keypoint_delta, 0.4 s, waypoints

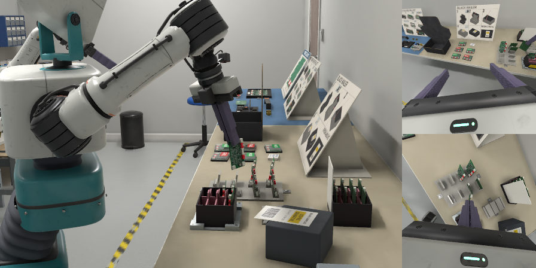R 74 305 1250, 31 94 13, 71 -14 -69, 1. L -252 158 1570, 76 61 20, 26 0 -97, 128. Base. Camera 474, -1 22 97, 100 2 0

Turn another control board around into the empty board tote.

R504500491516499456492501453 L500500500 B500500500
